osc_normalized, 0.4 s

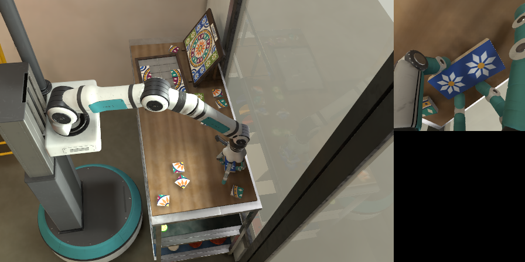R 731 -147 51, 0 0 -100, 97 -23 0, 54, tips 0 -34 146, 102 -33 138, 20 29 147, -20 29 146, -103 -33 138. Base. Camera 300 -886 1539, 17 52 -83, 98 -18 9

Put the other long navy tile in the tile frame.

[-0.185, 0.485, 0.133, 0.003, 0.018, -0.194, 0.51, 0.000, 0.000, 0.000, -0.035, 0.007, 0.021, 0.000, 0.000, 0.000, -0.001, -0.007, 0.000, 0.013, 0.006, 0.007, 0.000, 0.000, 0.000]
